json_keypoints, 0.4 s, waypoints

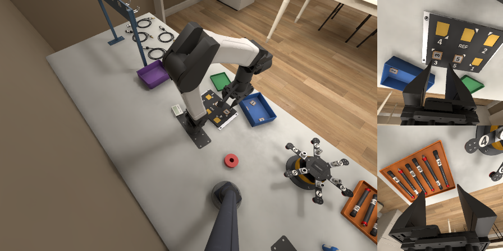R 398 -294 120, 4 2 -100, 4 100 2, 75. L 234 286 66, 5 1 -100, -13 99 0, 36. Camera -125 53 625, 25 38 -89, 84 -55 0
{"right": {"points": [392.8, -296.9, 239.6, 396.2, -341.7, 118.6, 400.1, -246.8, 120.9]}, "left": {"points": [227.7, 285.0, 185.8, 229.9, 313.7, 66.0, 237.3, 258.2, 65.9]}}

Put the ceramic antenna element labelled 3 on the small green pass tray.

{"left": {"points": [236.2, 277.9, 146.1, 231.9, 306.8, 26.4, 239.7, 251.3, 25.8]}}
